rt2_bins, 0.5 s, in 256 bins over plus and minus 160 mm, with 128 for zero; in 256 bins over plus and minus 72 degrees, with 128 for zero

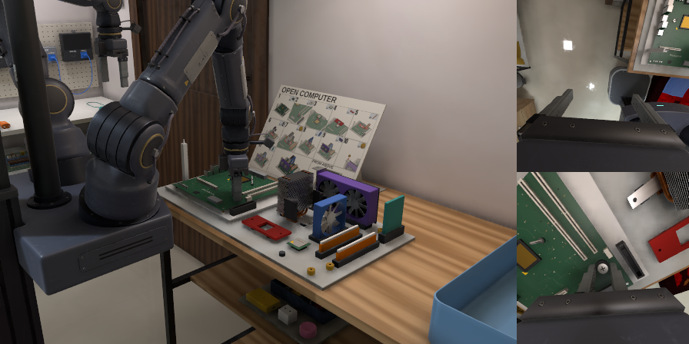R 428 -73 807, 0 1 -100, -52 -86 -1, 26. L 315 348 1073, 0 0 -100, 0 -100 0, 110. Base. Camera -345 -1014 1315, 63 70 -34, 74 -67 0

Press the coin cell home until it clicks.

0 127 128 135 128 128 128 205 128 128 128 128 128 128 0 128 128 128
